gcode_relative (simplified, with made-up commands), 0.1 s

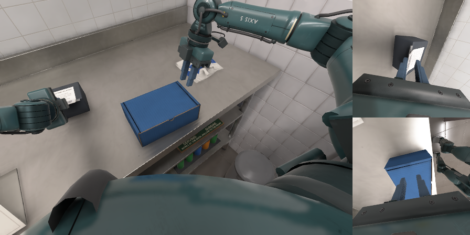R 498 -249 151, -3 26 -97, -99 -13 0, 28. L 616 178 97, 81 5 -59, 59 4 81, 20. Base. Head -24 51. Camera 99 -31 507, 57 -26 -78, -41 -91 0

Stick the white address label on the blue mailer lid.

T2 G91 G1 X-0.3 Y0.5 Z0.0 A0.0 B0.0 C0.0 S16.9
